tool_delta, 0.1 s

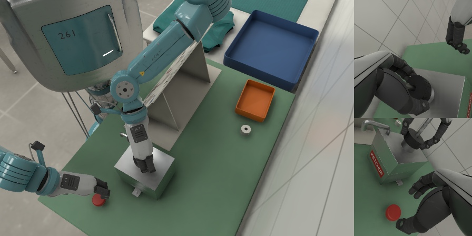R -245 741 209, -1 100 1, 100 1 -5, 56, tips 16 11 124, 24 82 125, 7 83 125. L -99 693 290, 0 100 0, -39 -1 92, 48, tips 15 -13 124, 21 -76 126, 4 -76 125. Base. Camera 840, 0 85 52, 100 1 0

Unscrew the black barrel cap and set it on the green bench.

R500500500500500500501t500500500i501501500m500500500 L500502500500500500483t504458488i499520495m500508497 B500500500
